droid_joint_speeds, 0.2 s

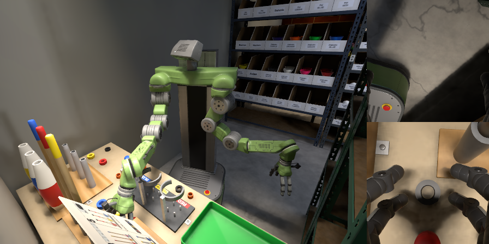R joints -13 44 41 17 10 -88 145, 788 -93 663, 52 -14 -85, -26 -97 0, 49, tips 18 -33 147, 18 32 146, -18 32 146, -18 -32 146. L joints 74 -25 73 60 128 138 -107, 188 561 513, 0 0 -100, 94 33 0, 126, tips 18 74 147, 18 -74 147, -18 -74 147, -18 74 147. Torso joints 360. Base. Camera 1102 324 1341, -84 -31 -45, -32 94 -5

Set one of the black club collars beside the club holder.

[-0.01, -0.01, 0.00, 0.00, -0.01, 0.00, 0.01, 0.61, 0.000, 0.000, 0.000, 0.000, 0.000, 0.000, 0.000, 0.000, 0.000, 0.000, 0.000, 0.000, 0.00, 0.00, 0.00, 0.00, 0.00, 0.00, 0.00, 0.00, 0.000, 0.000, 0.000, 0.000, 0.000, 0.000, 0.000, 0.000, 0.000, 0.000, 0.000, 0.000, 0.000, 0.000, 0.000, 0.00]
